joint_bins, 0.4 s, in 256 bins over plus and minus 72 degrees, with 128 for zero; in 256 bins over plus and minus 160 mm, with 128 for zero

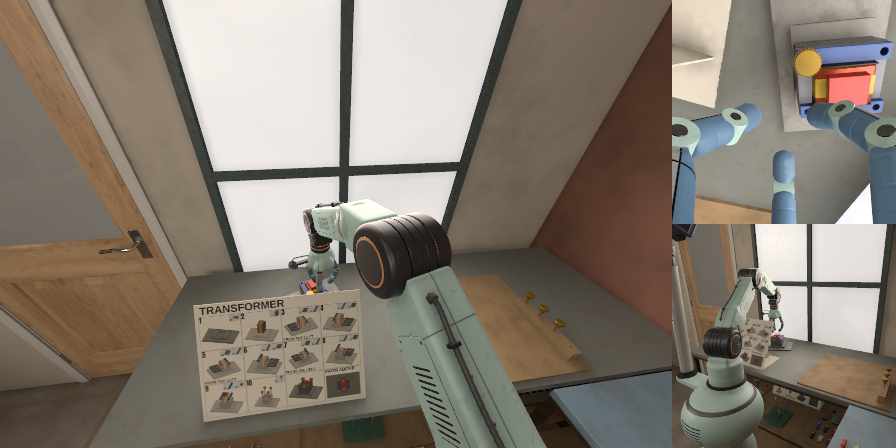R joints -17 44 70 -1 63 29, 594 176 160, 0 0 -100, 98 -21 0, 40, tips 0 -28 147, 25 14 146, -24 14 147. Torso joints 321. Base. Camera 57 199 734, 84 -11 -53, -13 -99 0

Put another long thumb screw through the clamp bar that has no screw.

143 118 146 129 120 104 72 128 128 128 128 128 128 128 128 128 128 128 128 128
